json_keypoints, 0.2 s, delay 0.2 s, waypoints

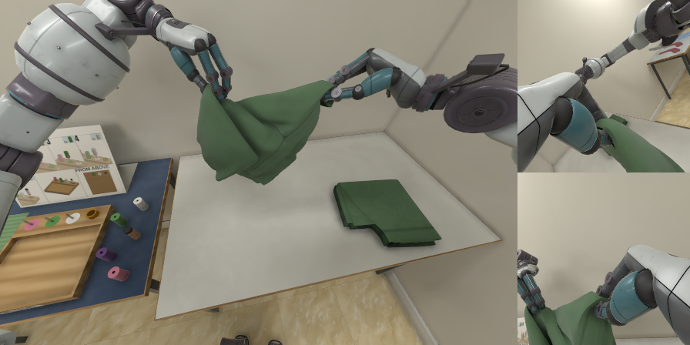R 617 -110 480, 6 88 -46, 92 13 37, 0, tips 22 45 154, 33 63 155, 5 60 153. L 595 153 467, -14 -40 -91, 31 85 -42, 0, tips 21 -45 154, 25 -65 155, 6 -62 153. Base. Camera 192 8 661, 65 7 -76, 11 -99 0
{"right": {"points": [609.6, -216.0, 535.3, 607.6, -111.3, 475.9, 626.0, -108.6, 483.4], "thumb": [21.7, 45.4, 154.1], "index": [33.2, 62.8, 155.1], "middle": [5.2, 60.1, 152.8]}, "left": {"points": [611.9, 201.0, 576.0, 598.6, 161.7, 463.0, 592.4, 144.6, 471.4], "thumb": [20.9, -44.9, 153.7], "index": [25.3, -64.5, 155.0], "middle": [5.5, -62.0, 153.5]}, "base": [0.0, 0.0, 0.000]}

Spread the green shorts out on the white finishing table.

{"right": {"points": [606.8, -196.1, 615.4, 608.7, -95.9, 548.7, 625.9, -91.4, 559.0], "thumb": [24.5, 75.1, 142.5], "index": [28.1, 42.7, 146.5], "middle": [6.1, 54.6, 149.7]}, "left": {"points": [609.9, 206.7, 555.9, 596.5, 167.5, 442.9, 590.4, 150.4, 451.3], "thumb": [24.8, -73.5, 142.4], "index": [29.0, -44.2, 146.5], "middle": [6.9, -54.9, 150.2]}}
